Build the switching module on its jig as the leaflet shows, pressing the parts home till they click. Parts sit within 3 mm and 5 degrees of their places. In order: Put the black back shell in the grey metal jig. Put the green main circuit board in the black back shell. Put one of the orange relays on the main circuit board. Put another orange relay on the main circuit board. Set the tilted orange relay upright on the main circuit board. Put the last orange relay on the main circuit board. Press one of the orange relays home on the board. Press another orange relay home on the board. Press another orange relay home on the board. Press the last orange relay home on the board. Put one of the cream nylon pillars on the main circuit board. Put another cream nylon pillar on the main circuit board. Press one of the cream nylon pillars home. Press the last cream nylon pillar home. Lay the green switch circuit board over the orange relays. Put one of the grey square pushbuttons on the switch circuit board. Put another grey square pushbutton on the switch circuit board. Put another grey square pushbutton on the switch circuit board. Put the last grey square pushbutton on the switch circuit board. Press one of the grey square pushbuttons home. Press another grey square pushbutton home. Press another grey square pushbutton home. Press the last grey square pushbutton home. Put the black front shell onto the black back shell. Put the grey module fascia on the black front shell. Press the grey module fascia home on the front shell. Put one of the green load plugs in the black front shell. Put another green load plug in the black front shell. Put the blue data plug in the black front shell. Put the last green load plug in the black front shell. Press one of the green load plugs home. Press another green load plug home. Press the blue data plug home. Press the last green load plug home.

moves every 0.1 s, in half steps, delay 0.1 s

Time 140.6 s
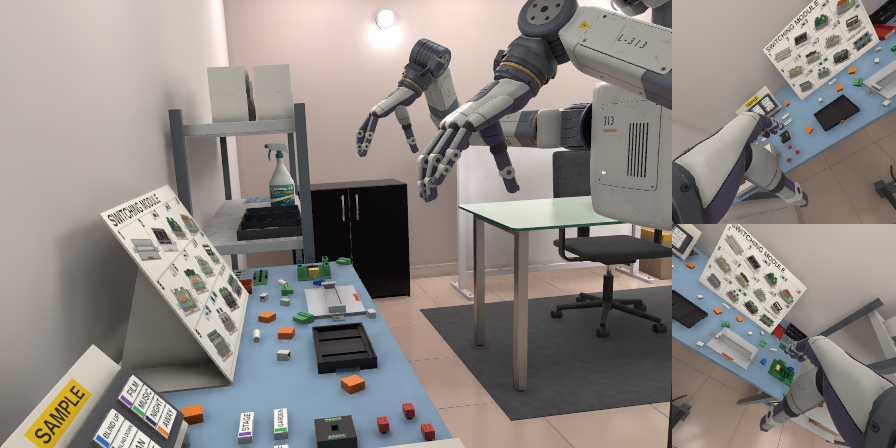C510 R526515532500600500401500488096t515488623i521606624m504606625r487607622l472604602e581506602 L541524414500600500599500512096t515512623i521394624m504394625r487393622l472396602e609512356

hold
Lm500502500
Li498500500m500519499r500511501l500502501
Li496500500m500544485r500542494l502524507
Li495500500m501556462r502564467l506554496
Lm502543456r503553448l507562468
Li498500500m502519468r502525453l504539454
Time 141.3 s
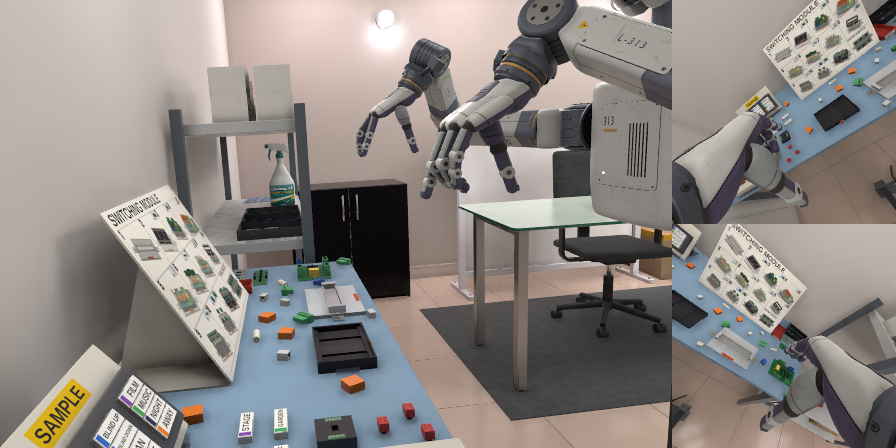C510 R526515532500600500401500488096t515488623i521606624m504606625r487607622l472604602e581506602 L541524414500600500599500512074t515512623i516395624m505452592r489456593l477449599e609512356

Ll502513465
Lm501501494l501500485
Lm500500495r500499497l501500497
Rm500498500 Lr500500498l501500498
Ri498500500m500481499r500489501l500498501 Ll500500498
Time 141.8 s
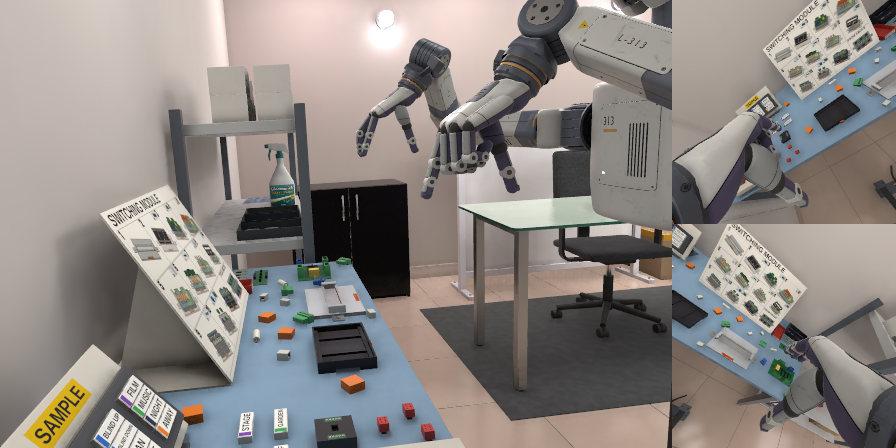C510 R526515532500600500401500488096t515488623i521606624m504606625r487607622l472604602e581506602 L541524414500600500599500512072t515512623i516395624m506456575r490460567l479461563e609512356

Ri496500500m500456485r500458494l502476507
Ri495500500m502444462r502436467l506446496 Ll500500498
Rm502457456r503448447l507438468
Ri498500500m502481468r502476454l504461454
Rm501495486r501496475l502487462 Ll500500499
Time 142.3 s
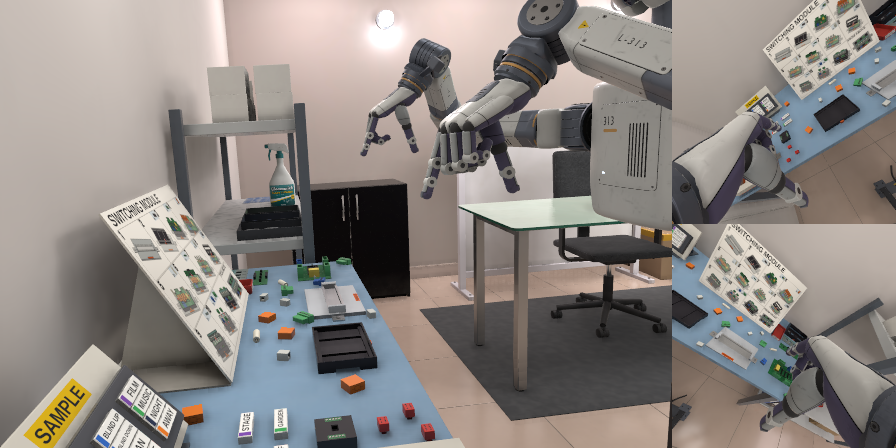C510 R526515532500600500401500488071t515488623i516604624m506544582r490540575l478538578e581506602 L541524414500600500599500512072t515512623i516395624m506456574r490460566l479461560e609512356

Rm500499493r500500493l500501483
Rm500500495
Rr500500498 B504500500
Rl501500499 B515500500
B529500500
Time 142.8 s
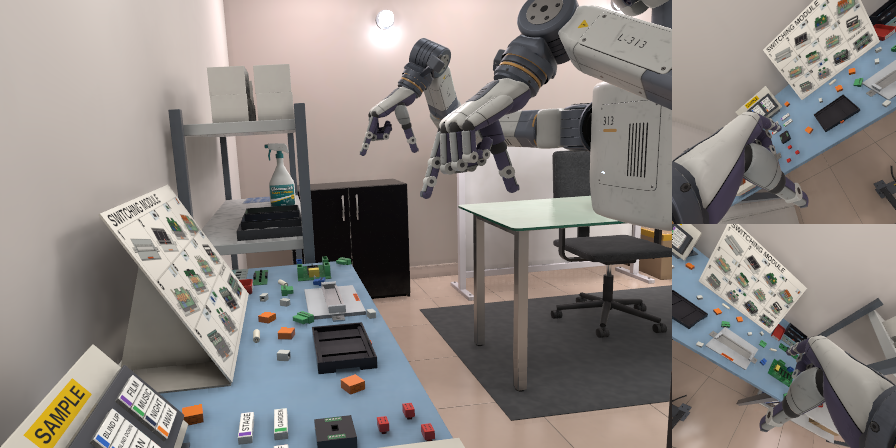C510 R525514532500600500401500488072t515488623i516605624m506544574r490540567l478539561e579506602 L540524414500600500599500512072t515512623i516395624m506456574r490460566l478461560e607512355

B543500500
B554500501
B560500501
B563500500
B560500500
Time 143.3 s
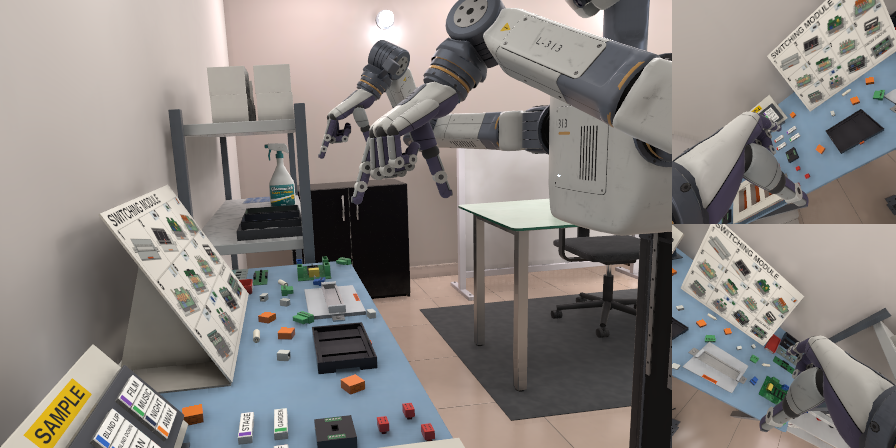C510 R496515528500600500401500488072t515488623i516605624m506544574r490540566l479539560e551506598 L511524410500600500599500513072t515512623i516395624m506456574r490460566l478461560e580512352

B556500500
B548500501
B535500500
B521500500
hold
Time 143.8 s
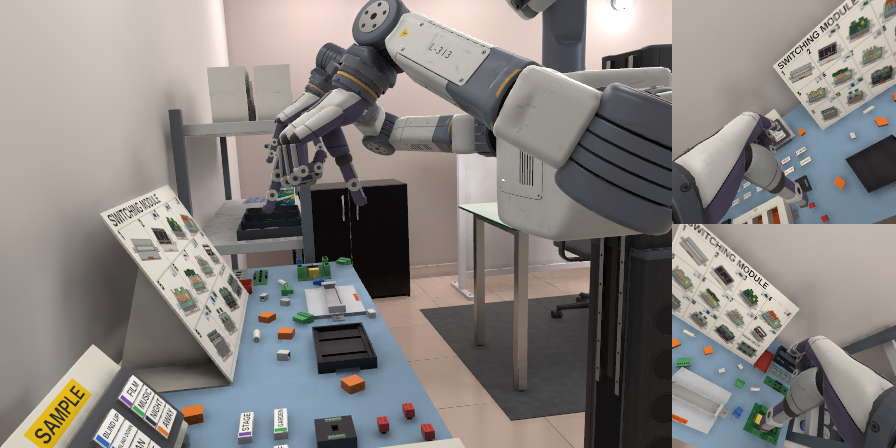C510 R473515525501600500401501488072t515488623i516605624m506544574r490540566l479539560e528506595 L488525407501600500599499513072t515512623i516395624m506456574r490460566l478461560e557512349

hold
hold
hold
hold
hold
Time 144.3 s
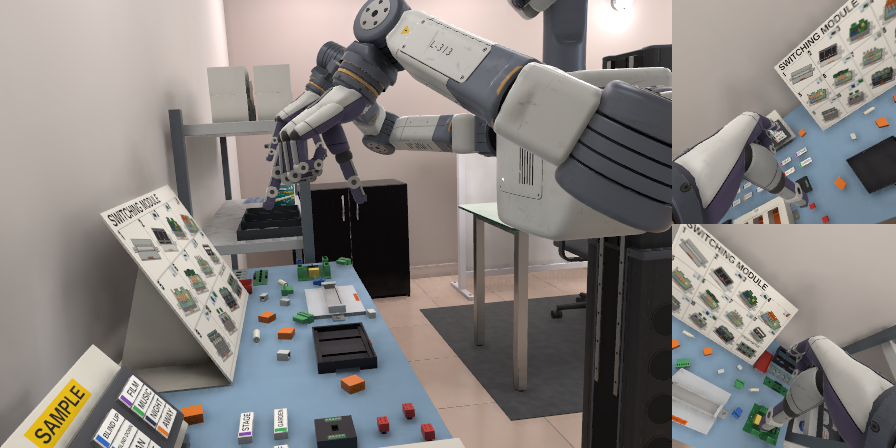C510 R474515525500600500401500488072t515488623i516605624m506544574r490540566l479539560e529506595 L489524407500600500599500513072t515512623i516395624m506456574r490460566l478461560e558512349

hold
hold
R505504510498494511500 L505498518
R504514520495488520500 L509502538
R507544528496482526500 L514530553
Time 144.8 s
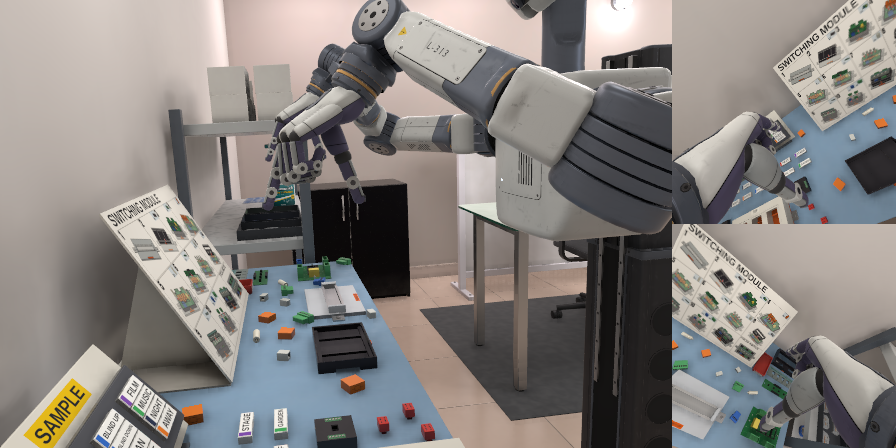C510 R474515526495600499401495485072t515488623i516605624m506544574r490540566l479539560e530506597 L490524409500600500599500513072t515512623i516395624m506456574r490460566l478461560e557512349

R507574531496478526500 L514564559
R508592526496474526500 L514586556
R507594525495474523500 L512594552500502500500
R508596524495474520500 L514598550
R507596522495474517500 L512598549
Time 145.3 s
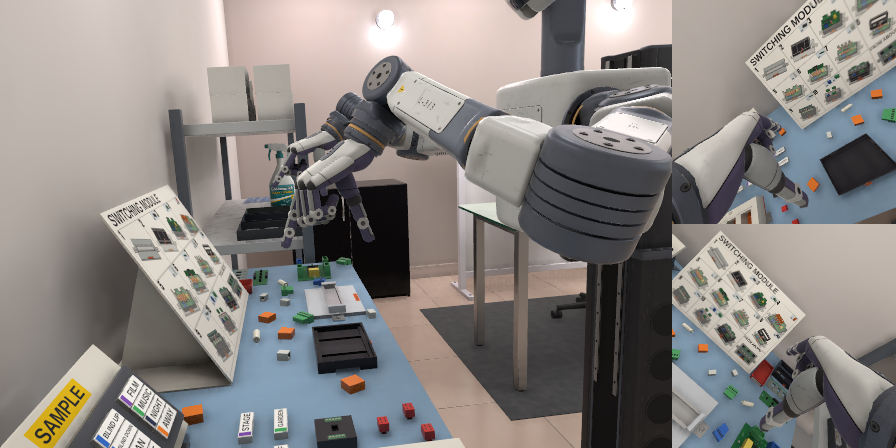C510 R475538534473596491411472464072t515488623i516605624m506544574r490540566l479539560e558513614 L493545425500600500599500512072t515512623i516394624m506456574r490460566l478461560e551522355

R505596521494474513500 L511598545e490544520
R502600521492474512500 L511600542e491544522
R501598520491476510500 L510598536
R501594517491480510500 L507594531
R502582513493486507500 L504584522
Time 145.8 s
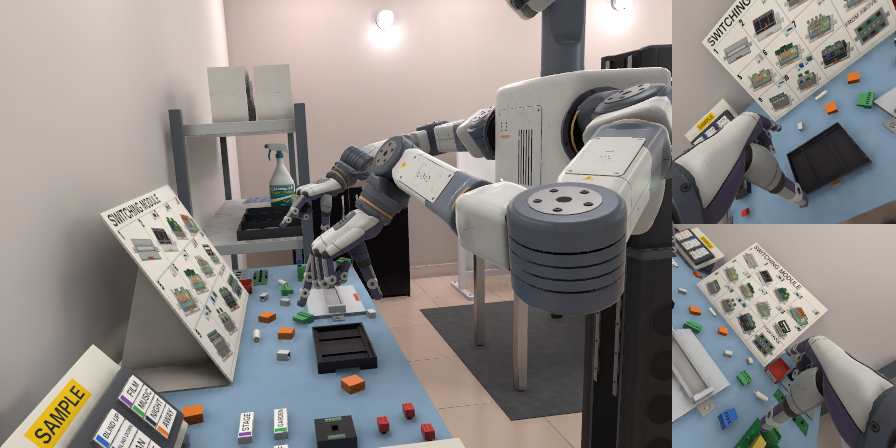C510 R476563538467592478425460448072t515488623i516605624m506544574r490540566l479539560e569512617 L496571435500600500599500512072t515512623i516394624m506456574r490460566l478461560e549535360

R502568507496490504500 L504570514
R501540501496494502500 L503542506
R500516500
L500500500
hold
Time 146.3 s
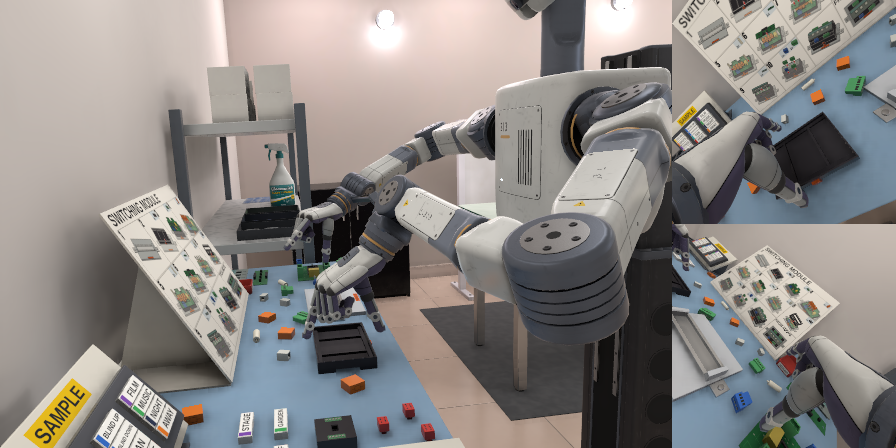C510 R476573539466591474428458445072t515488623i516605624m506544574r490540566l479539560e568514617 L496581437500600500599500512072t515512623i516395624m506456574r490460566l478461560e550540362

L499500501
L500510503
L502520504
L503526503
L501524501
L500522500e503504500
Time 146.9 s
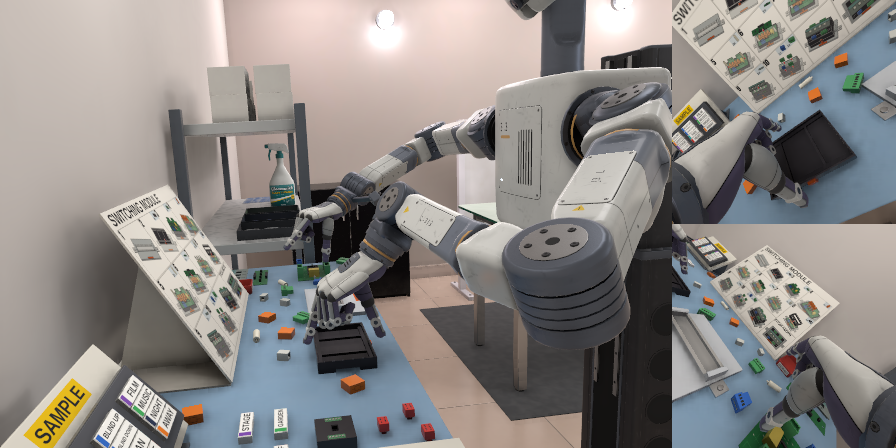C510 R476573539466591474428458445072t515488623i516605624m506544574r490540566l479539560e568514617 L497585438500600500599500512072t515512623i516395624m506456574r490460566l478461560e551542362

L500518500e503500497
L500510500
L500504500
hold
hold
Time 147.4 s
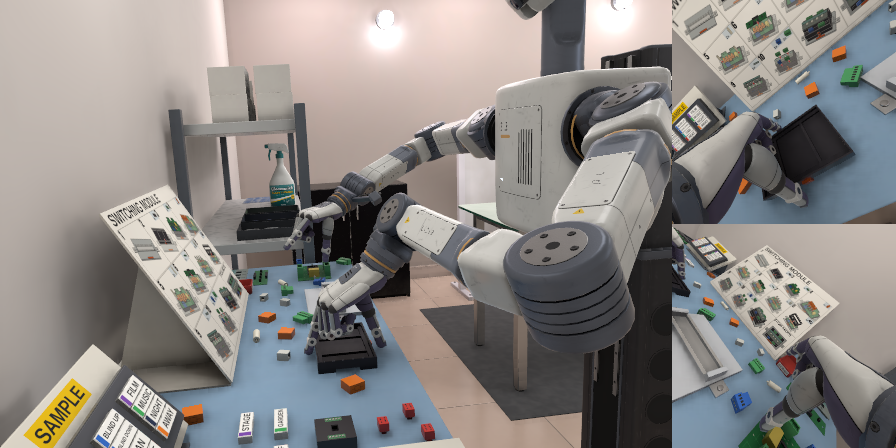C510 R476573539466591474428458445072t515488623i516605624m506544574r490540566l479539560e568514617 L497588438500600500599500512071t515511623i516395624m506456574r490460566l478461560e551543362

Lt500495501i500504501
hold
Li500505501
Lt500493501i500508501
Lt500494500
Lt500494500i500506500
Lt500487502i500513502m500500499r500499499l501499499
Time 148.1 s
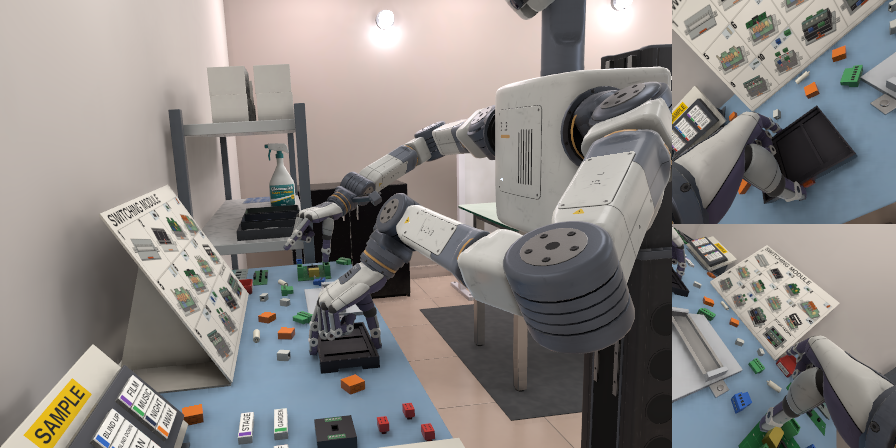C510 R476573539466591474428458445072t515488623i516605624m506544574r490540566l479539560e568514617 L497588438500600500599500512061t515505624i516403625m506456574r490460566l478461560e551543362

Lt501473502i501527502m500500497r500500497l501500497
Lt502460500i502539499
Lm500500497r500500497l501500497
L500486503t501461498i502539497m500500497r500500497l501499497
L498464509m500500497
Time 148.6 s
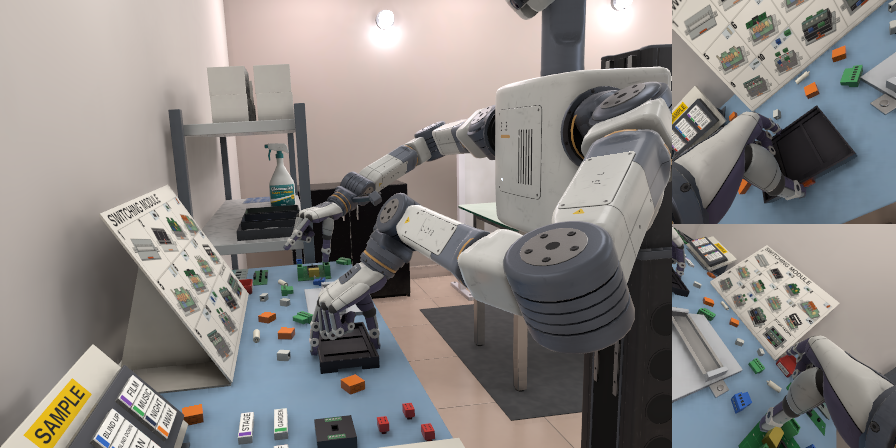C510 R476573539466591474428458445072t515488623i516605624m506544574r490540566l479539560e568514617 L497587438500600500599500512058t515503625i516404626m506456570r490460562l479461556e551542362

L496446529m500500497r500500497l500500498
L496440555m500500497r500499497l500500498
L496446582e431492570
L494458599t502461498m500500497r500499498l500499498e427494590
L493470609e430498604
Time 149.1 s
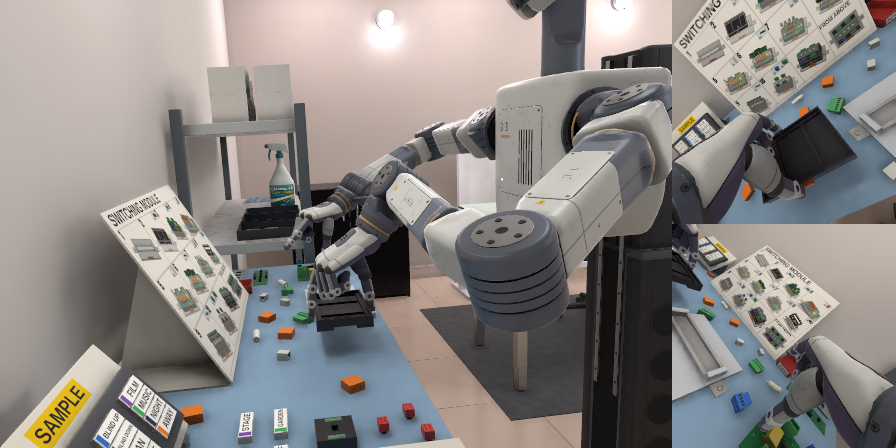C510 R476573539466591474428458445072t515488623i516605624m506544574r490540566l479539560e568514617 L495575451500600500599500512058t515503625i516405626m506456567r490459559l479460553e541540371

L491478614m500500497r500499498l500499498e439500612
L491488614e450502611
L493496615e454486610
L494508611m500499499r500499499l500499499e462476601
L494518605e475484596
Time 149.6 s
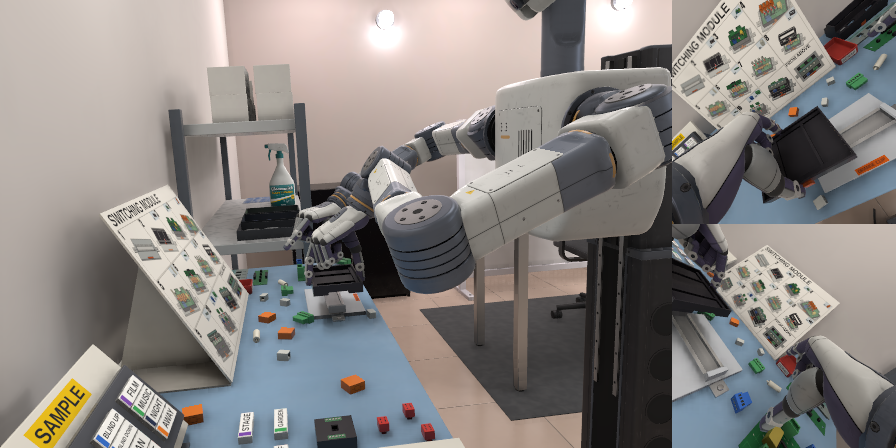C510 R476573539467591474428458445072t515488623i516605624m506544574r490540566l479539560e568514617 L493571483500600500599500512058t515503625i516405626m506456563r490458556l478459551e523538404

L494532587e491506581
L496546561e501518555
L497542533
L499522513
hold
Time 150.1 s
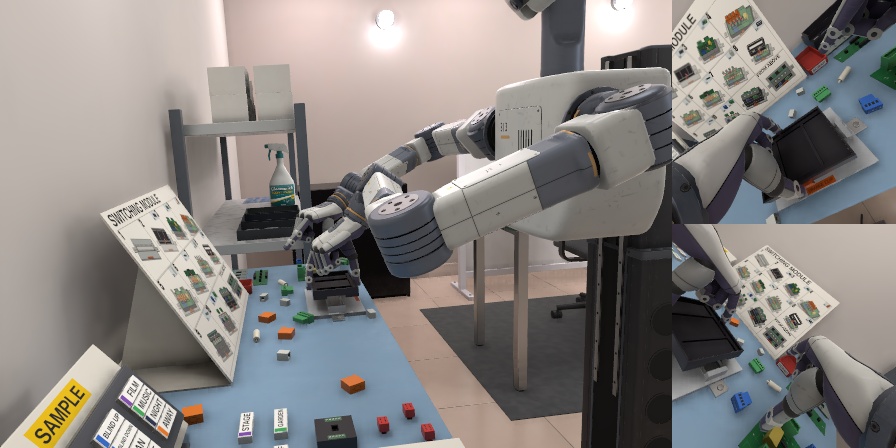C510 R476573539467591474428458445072t515488623i516605624m506544574r490540566l479539560e568514617 L491580498500600500599500512058t515503625i516405626m506455563r490458556l478458551e522540418

hold
hold
L500500500503498500500
L499504501504498501500
L500508500
L500512500501500501500
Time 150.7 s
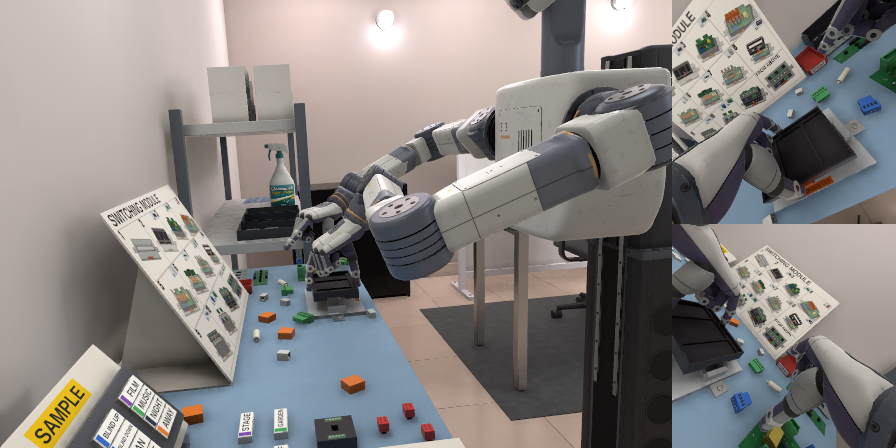C510 R476573539466591474428458445072t515488623i516605624m506544574r490540566l479539560e568514617 L491581498499600502599500513058t515503625i516405626m506455563r490458556l478458551e522541417

L500512500
L500512500
L500512500
L500512500
hold
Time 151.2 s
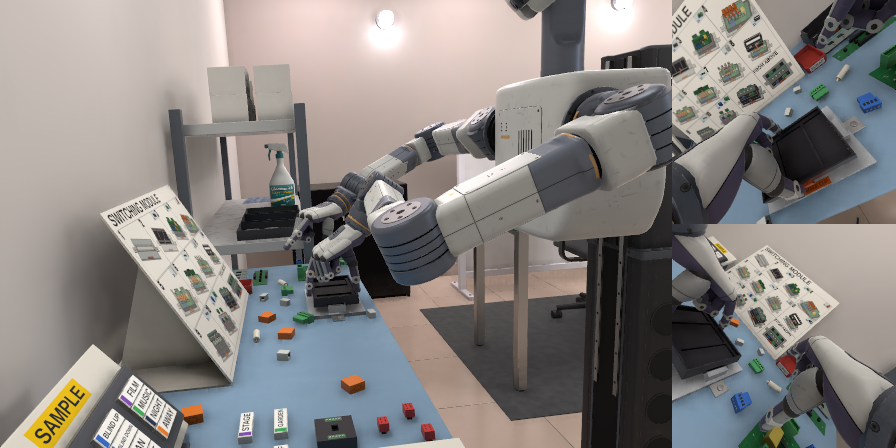C510 R476573539466591474428458445072t515488623i516605624m506544574r490540566l479539560e568514617 L491584498499600502599501513058t515503625i516405626m506455563r490458556l478458551e523543417

L500502500t503461498r499499500
hold
hold
L500508500
L500514500
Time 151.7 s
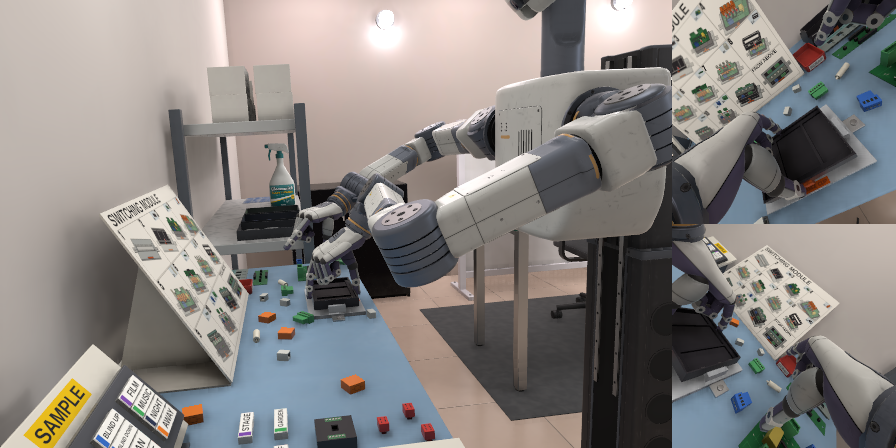C510 R476573539466591474428458445072t515488623i516605624m506544574r490540566l479539560e568514617 L491585498499600502599501513058t516503625i516405626m506455563r490457556l478458551e523543417

L500518500
L500522500
L501528499
L501530499
L501532499
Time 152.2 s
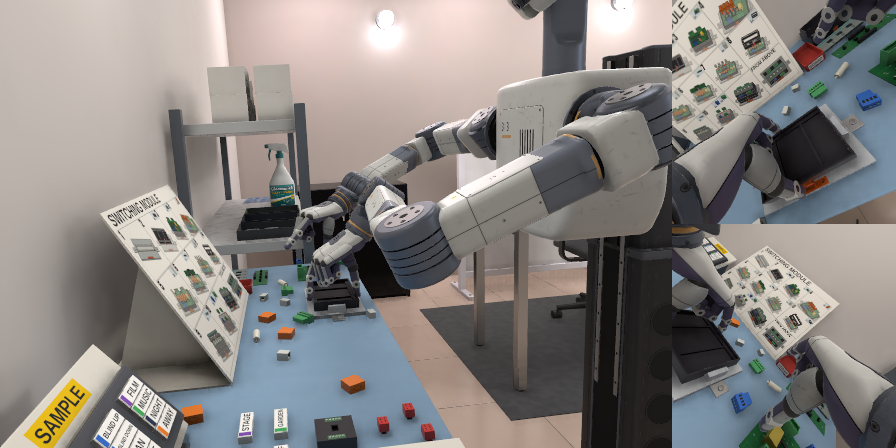C510 R477572539466591474428457445072t515488623i516605624m506544574r490540566l479539560e568514617 L491586498498600503599501513058t515503624i515405625m506455563r490457556l478458551e524544417

L500534500
hold
L501534499
hold
hold
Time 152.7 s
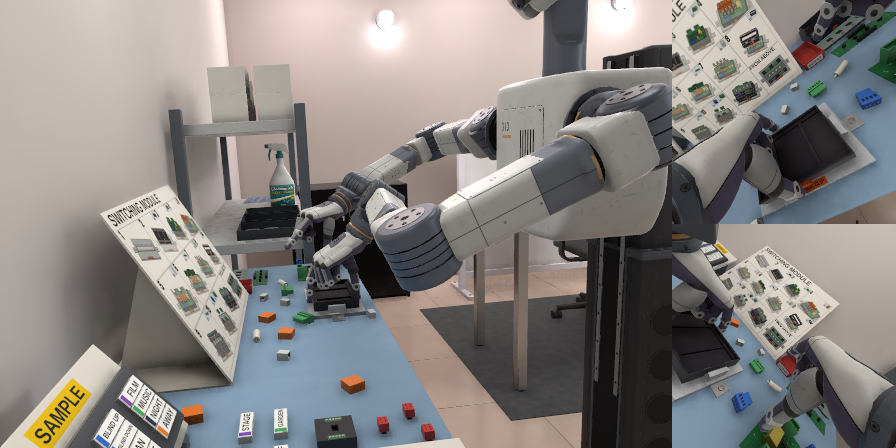C510 R477572539466591474428457445072t515488623i516605624m506544574r490540566l479539560e568514617 L491587498498600503599502513058t515503624i515405625m506455563r490457556l478458551e524544417

L500518497
L499508499
L500500500
L500494500e496490502
L500494500t501461498
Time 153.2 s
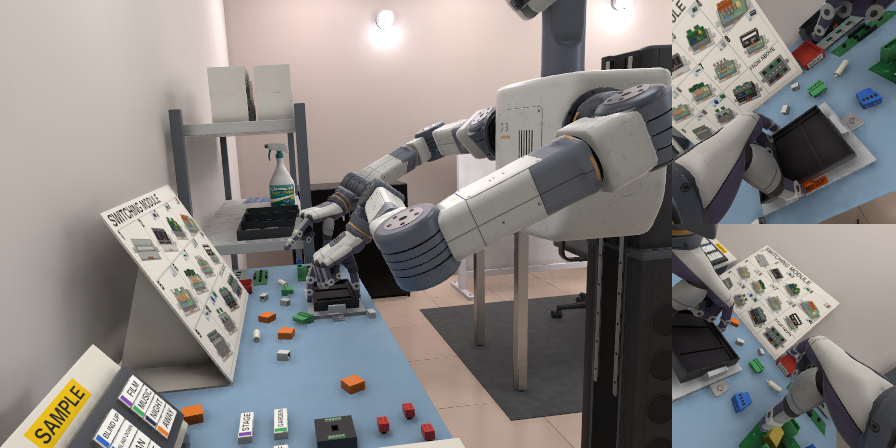C510 R476573539466591474428458445072t515488623i516605624m506544574r490540566l479539560e568514617 L491586498499600502599501513058t515503624i515405625m506455563r490457556l478458551e524544417

hold
hold
Rt500505502i500495502l500500499 Lt500480501i500519501
Rt500523505i500478505m500500498r500501498l500500498 L499498499t501500500i500501500
Rt500508502i500492502m500500499r500501500l500500499 Lt500502500i500498500
Rt500498499i500503499m500500501l500500501 Lt500504500i500496500
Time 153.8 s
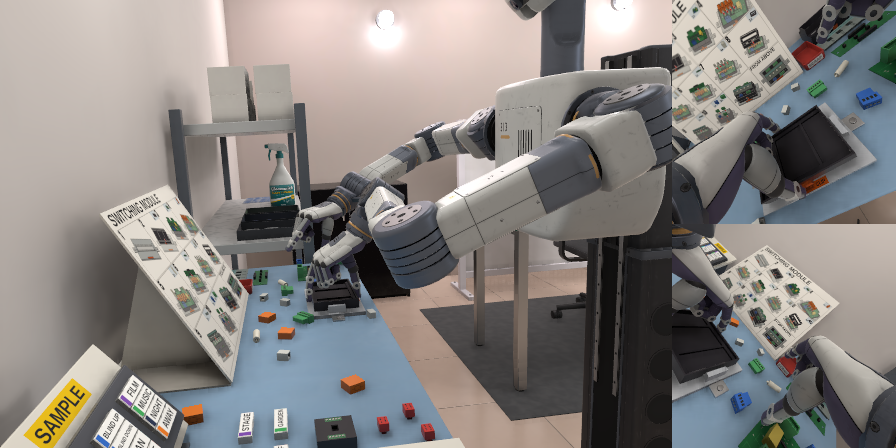C510 R476573539466591474428458445051t515502627i516591628m506544573r490540565l479539559e568514617 L491586498498600502599501513062t516506624i515403625m506455563r490457556l478458551e523543417

Rm500500501r500500501l500500501 L501494499t500505500i500494500m500501503r500501502l500501501
L501492499t500504499i500495499m500501507r501503503l501502505
L500488500t500501500m500502507r500502506l500501504
R500498503501502499500 L499480499i500499500m500501507r500501504l501502504
R502488510508510494500t500499500 L498458490503502503500m500500505l501501504
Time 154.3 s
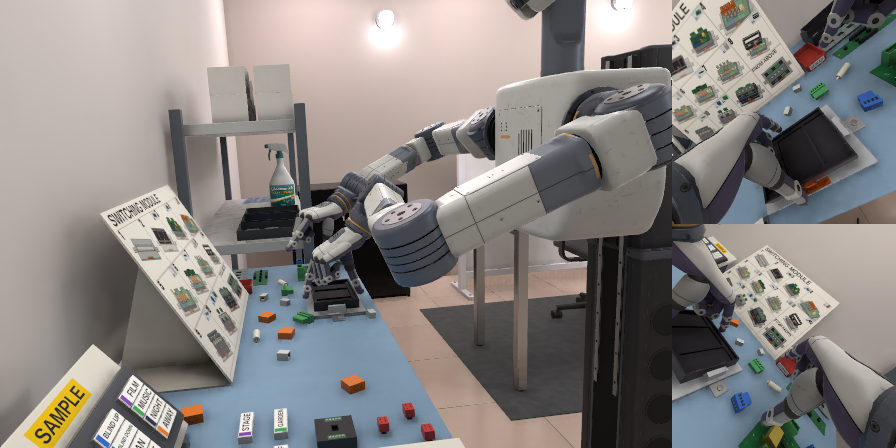C510 R476573539467591474428458445064t515492624i516599626m506544574r490540566l478539560e568514617 L491584498499600502599501513068t515510624i515397624m506457569r490460560l478460555e523543417

R502478518515520489500 L496442475509504508500r500500502l501501504
R503482527519528485500 L490438445519508517500m500499502r500500502
R502492534525536482500 L483446417528512528500r500500502e523490364
R503504538527538479500 L479458398530518535500r500500502l500500501e547494338
R503510538527540479500 L478468391526522543500r500500502e571498332
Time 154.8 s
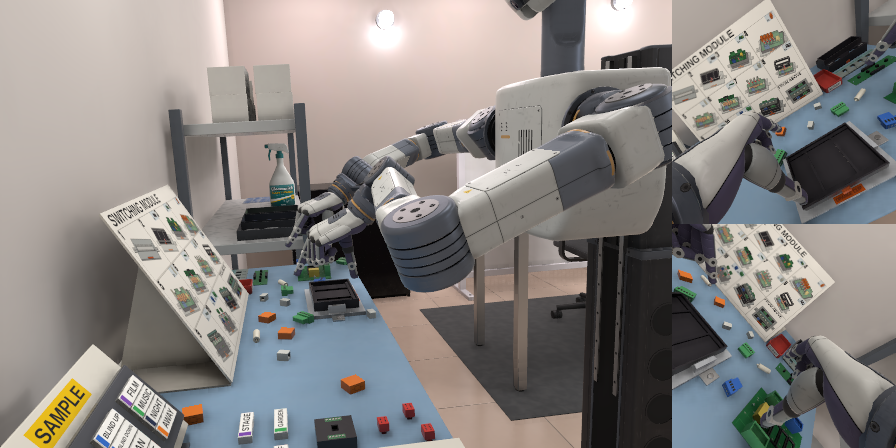C510 R477570548476597499411478461065t515491624i516599626m506544574r490540566l478539560e567513616 L487569483481596520598519505068t515510624i515397625m506456574r490460564l479461559e528539391

R503518538527538479500 L479476392519526547500r500500502e593500338
R503524538526536480500 L479480392512528549500e609496350
R502532531522532482500 L481484396507530546500e614488374
R501538523518526486500 L480490400499530545500e612486397
R501528514511514491500 L480494403494530543500e605482417
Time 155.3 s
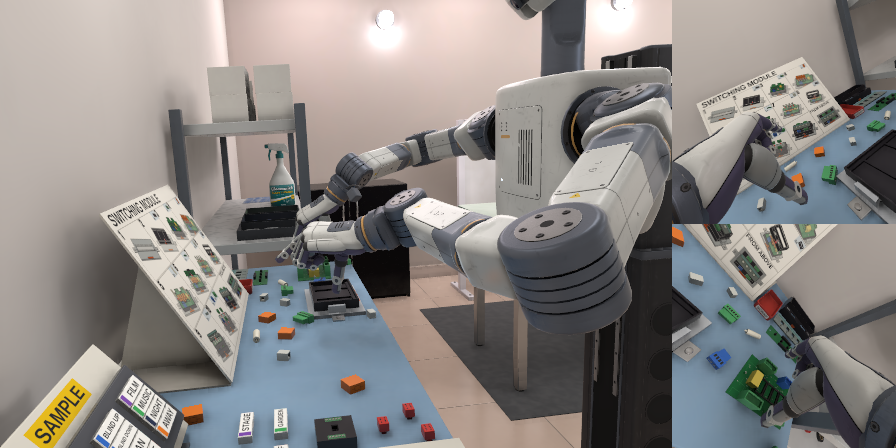C510 R478577558495597524401498488065t515491624i516599626m506544574r490540566l478539560e558519613 L481563456451579537581557485068t515510624i515397625m506456574r490460566l478461559e555537356

L478494405489532542500e597486437
R500502500 L479494410486532539500e586494453
L480498415483532533500e575512471
L481500423480530528500
L484502431480528522500
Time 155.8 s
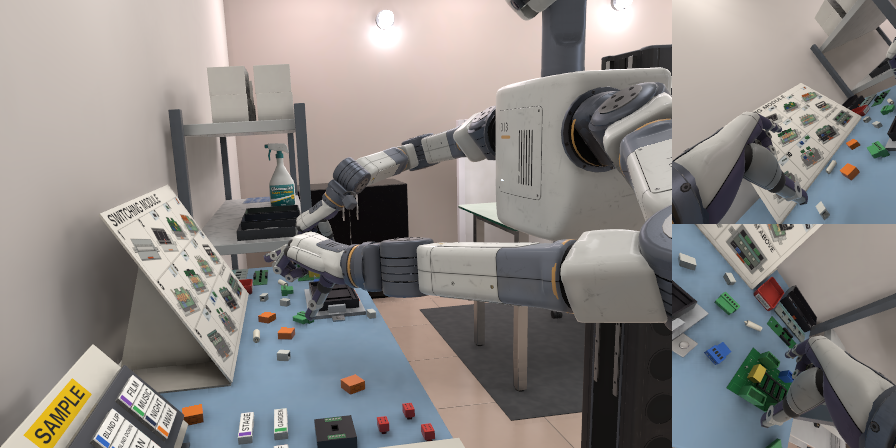C510 R478578558497597526401500489065t515491624i516599626m506544574r490540566l478539560e557521613 L476561432439567542551574456068t515510624i515397625m506456574r490460566l478461559e577537346

L483502436480526519500
L482502430477526520500
L479502419473532518500
L474502412468536514500
L471504407465538512500
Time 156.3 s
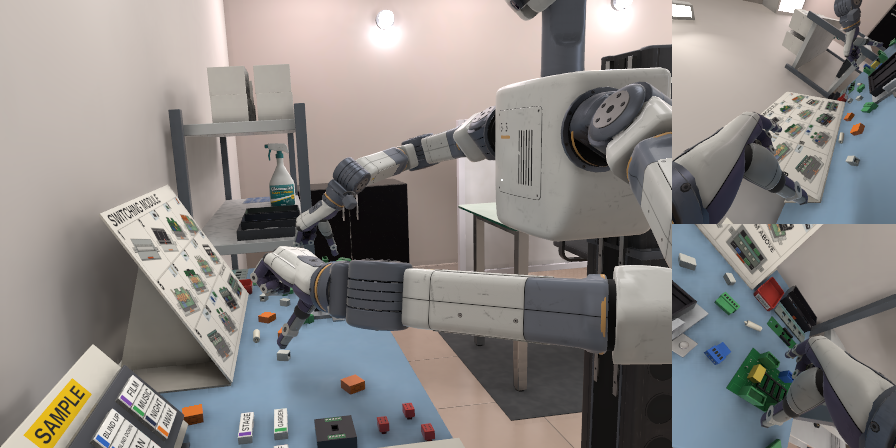C510 R478578558497597526401500489065t515491624i516599626m506544574r490540566l478539560e557521613 L471562412440567543524567429068t515510624i515397625m506456574r490460566l478461559e580544348

L473510405462540506500
L473520408463540499500
L474528412464536495500
L480540430473528491500
L488546451481520491500
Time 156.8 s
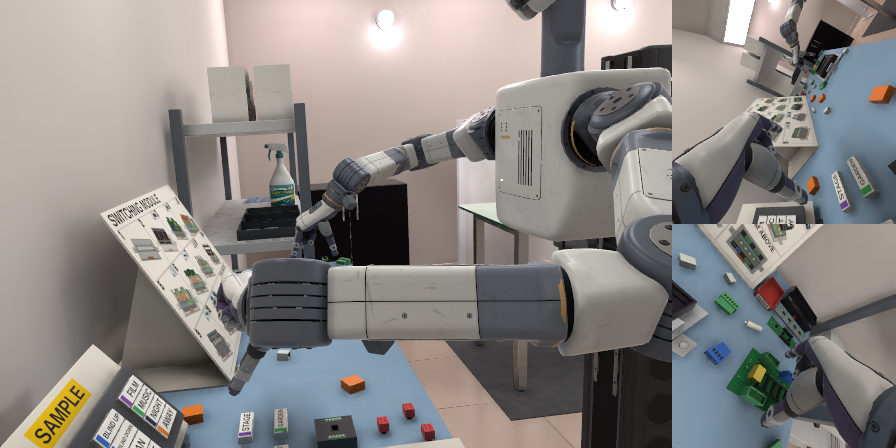C510 R478578558497597526401500489065t515491624i516599626m506544574r490540566l478539560e557521612 L466567391452578539499544410068t515510624i515397625m506456574r490460566l478461559e567540350

L495534476
L498514493496504499500
L500502500
hold
R500502500
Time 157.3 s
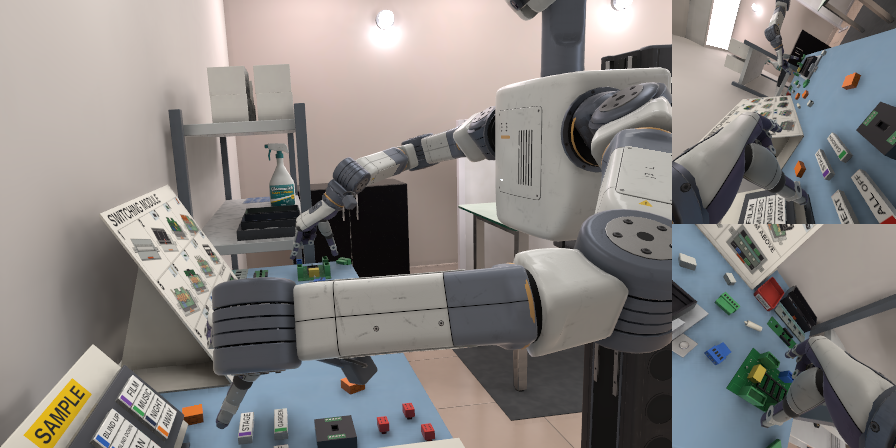C510 R478578558497597526401500489065t515491624i516599626m506544574r490540566l478539560e557521612 L465573386457582537493538408068t515510624i515397625m506456574r490460566l478461559e560539354

R500512500
R499520501
R499524501
R499524499
R500522500
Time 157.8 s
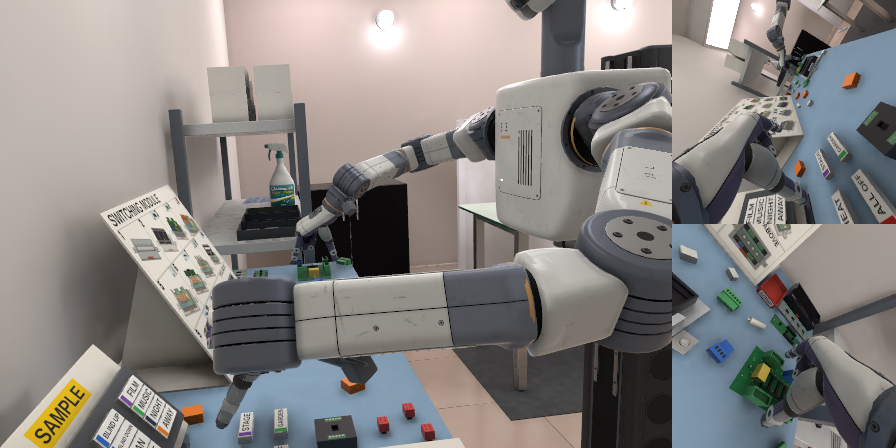C510 R478583558497597526401500489065t515491624i516599626m506544574r490540566l478539560e557522612 L465573386457582537494538408068t515510624i515397625m506456574r490460566l478461559e560539354

R500518500
R500510500
hold
hold
Rt500506500i499498499
hold
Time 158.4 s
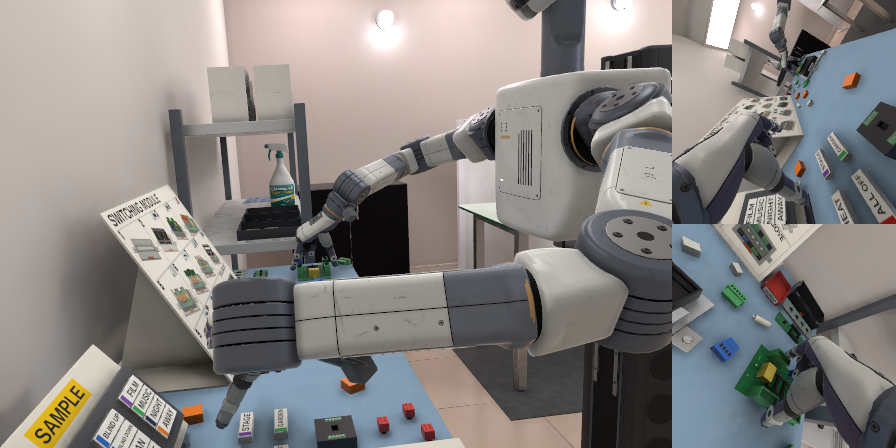C510 R478585558497597526401500489064t515493624i515599626m506544574r490540566l478539560e557523612 L465573386457582537494538408068t515510624i515397625m506456574r490460566l478461559e560539354

Rt500505500
Rt500502500i500506498
Rt500514502i501494501m500500499r500500499l500500499
Rt500528501i501479502m500500497r500500497l501500497
R500496500500502500500t501539498i502465500
R501480496500508500500i502467500m500500497r500500497
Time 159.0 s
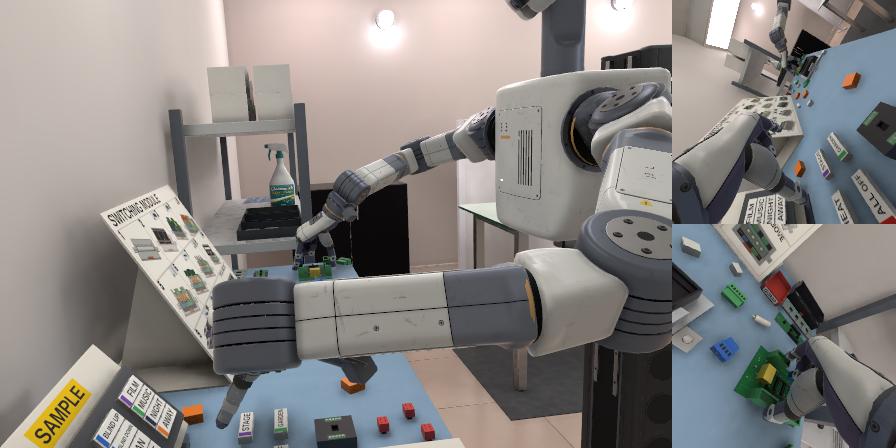C510 R478585558497597526401500489055t515499625i515593627m506544572r490540564l479539558e557523612 L465573386457582537494538408068t515510624i515397625m506456574r490460566l478461559e560539354

R502460489500516500500t502539497m500500497r500500497l501500498e481492494
R502454480500532500500i501471499m500500497l501500498e464506483
R503462473500546500500i501471499m500500497r500500497l500500498e446520473
R505474467501554499500i501472499m500500497r500500497l500500498e431534459
R504476466501558499500
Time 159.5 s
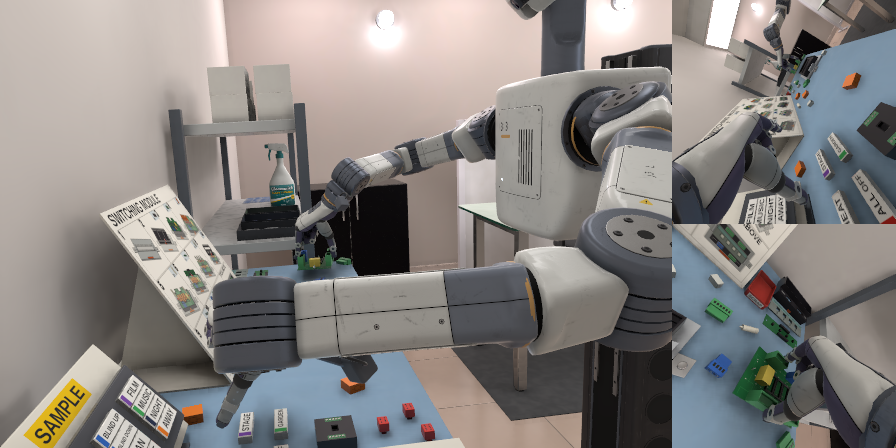C510 R479576554503597525401499516055t515497624i516590628m506544568r490540560l479539555e546526607 L465573386457582537494538408068t515510624i515397625m506456574r490460566l478461559e560539354

R504480466501560499500m500500497r500501497l500501498
R504482466500560500500e426512444
R507486466501556499500t503540498m500500497l500501498e430484450
R505488467501552499500e430438455
R504490469501554499500m500501498r499501499l500501499e431406457
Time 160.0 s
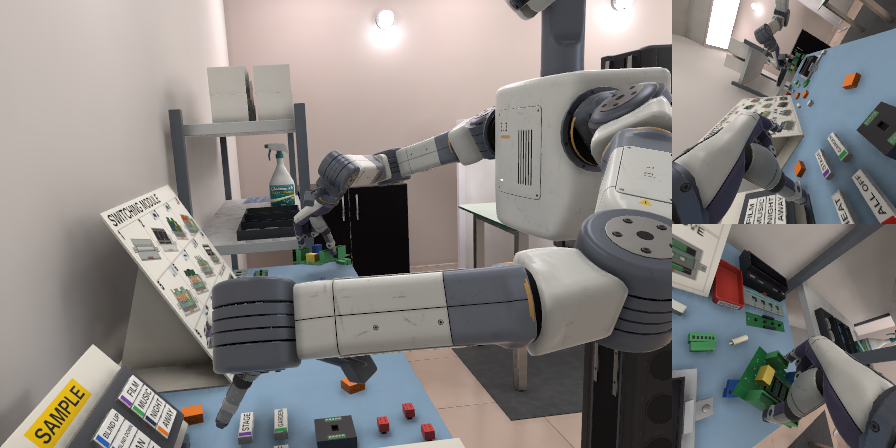C510 R481572545516597520422500563055t515497624i516590628m506544564r490541557l479540552e528524593 L465573386457582537494538408068t515510624i515397625m506456574r490460566l478461559e560539354

R504488471500558500500e437400448
R506488470500560500500e446418446
R507488469500560500500r500502499e456436444 Le500500500
R507492469499560499500e462450444
R505492467499560499500e468458446
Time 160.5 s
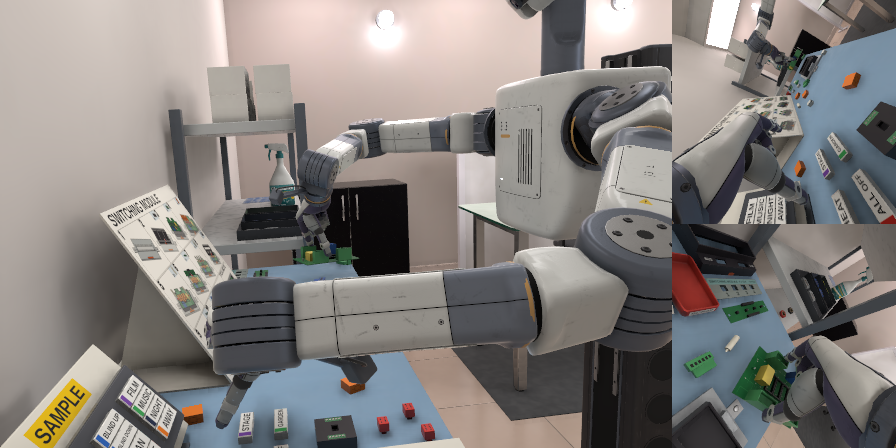C510 R483569537524597510463499593056t516497624i516590628m506545562r490543556l478541551e515504580 L465573386457582537494538408068t515510624i515397625m506456574r490460566l478461559e560539354

R507494466499560499500e473454449
R508494467500560500500e478452450
R508494467500558500500e482452451
R508496467499558499500e488452457
R508498467499560499500e491466465
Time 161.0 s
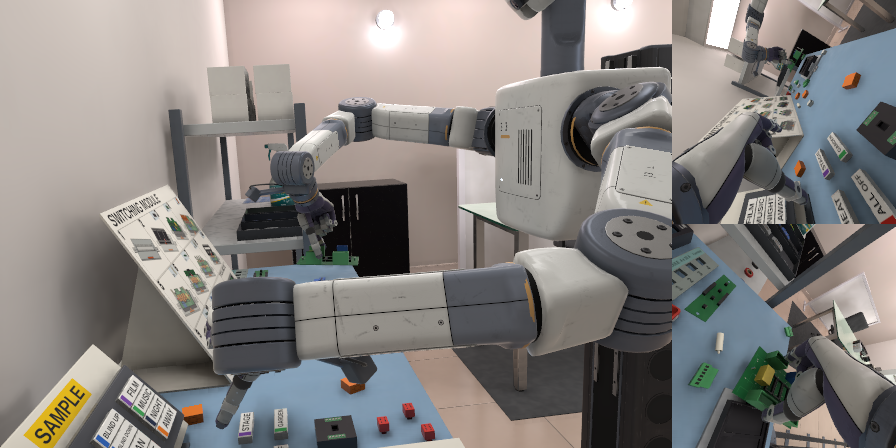C510 R485568528525597496516500599056t516497624i516590628m506545562r490543556l478541551e510492567 L465573386457582537494538408068t515510624i515397625m506456574r490460566l478461559e560539354

R508498467499560499500
R510500468499558499500
R510502468499558499500
R510502468500560500500
R508504467500560500500
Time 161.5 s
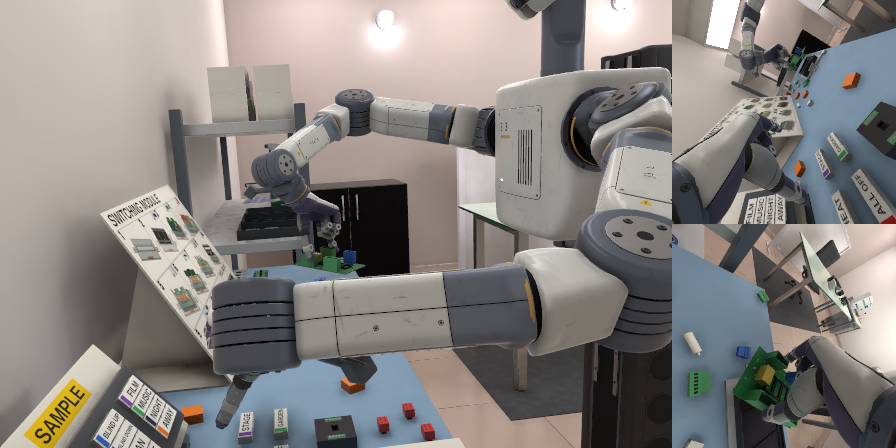C510 R488568519520597483565500576056t516497624i516590628m506545562r490543556l478541551e509493565 L465573386457582537494538408068t515510624i515397625m506456574r490460566l478461559e560539354

R510506468500558500500e502504507
R510508468499558499500e505510515
R510512468499556499500e507520522
R508518470499554499500
R509526476500546500500
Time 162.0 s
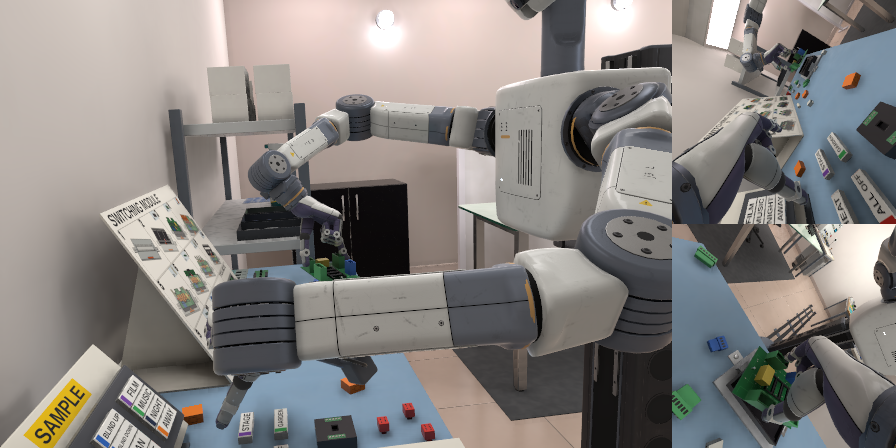C510 R490571510509597476594499533056t516497624i516590628m506545562r490543556l478541551e510497569 L465573386457582537494538408068t515510624i515397625m506456574r490460566l478461559e560539354

R506530481500534500500
R504522490500520500500
hold
hold
hold
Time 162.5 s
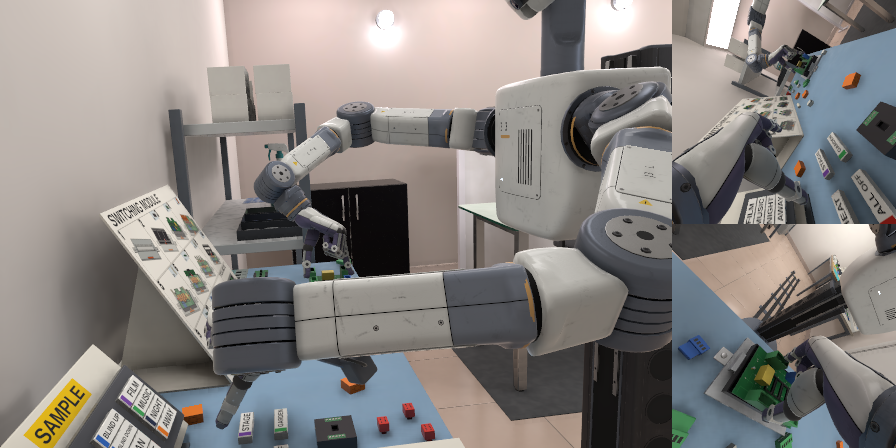C510 R491576506504597475599499512056t516497624i516590628m506545562r490543556l478541551e511499570 L465573386457582537494538408068t515510624i515397625m506456574r490460566l478461559e560539354

R504502501494500497500
R507504501490500496500
R506506503493500496500
R501504501
hold
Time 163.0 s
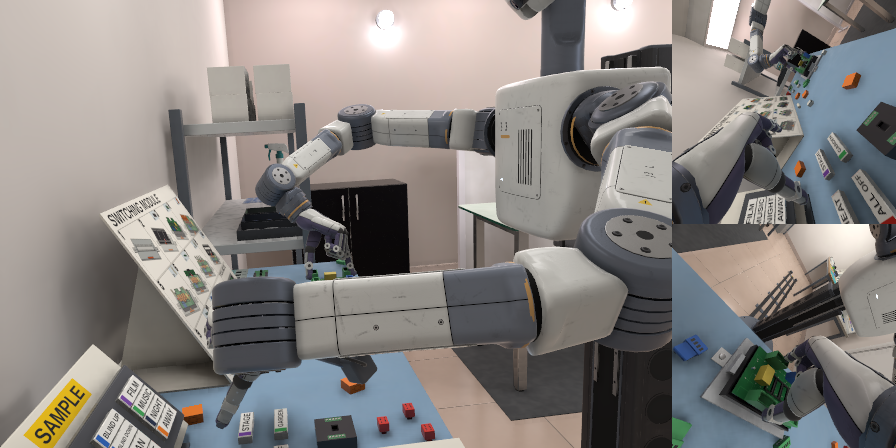C510 R492577507506595470599498512056t516497624i516590628m506545562r490543556l478541551e511501572 L465573386457582537494538408068t515510624i515397625m506456574r490460566l478461559e560539354

R499502499
R500504500
R500506500t503541498i501473500
R500508500
R500506500
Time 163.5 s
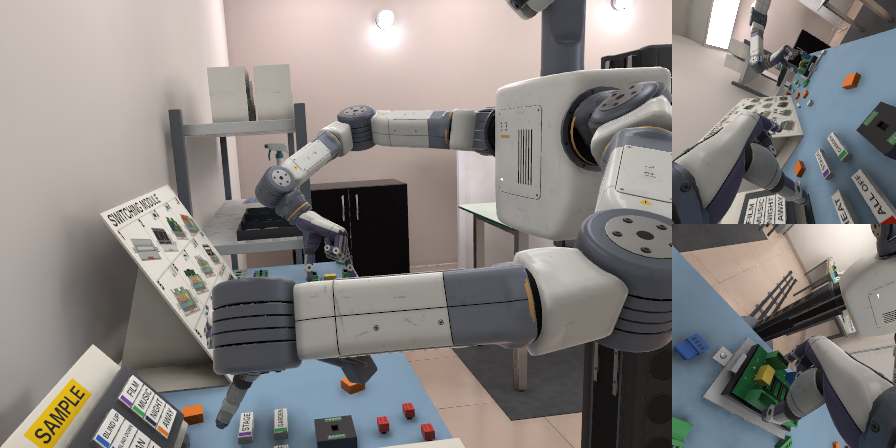C510 R492578507506595470599498512056t516497625i516590628m506545562r490543556l478541551e511501572 L465573386457582537494538408068t515510624i515397625m506456574r490460566l478461559e560539354

R500504500
hold
hold
hold
R501508501t503548495i501467498
R501516501t503550494i502466498
